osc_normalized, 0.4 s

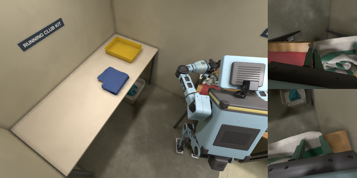R 693 -3 22, 17 40 -90, 92 -39 1, 43. L 512 75 76, 0 1 -100, 81 -58 -1, 4. Base. Camera -459 659 1204, 55 9 -83, 15 -99 0

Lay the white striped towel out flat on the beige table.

[0.001, 0.007, -0.019, 0.000, 0.000, 0.000, 0.21, 0.000, 0.000, 0.000, 0.000, 0.000, 0.000, 0.97, 0.000, 0.000, 0.000]
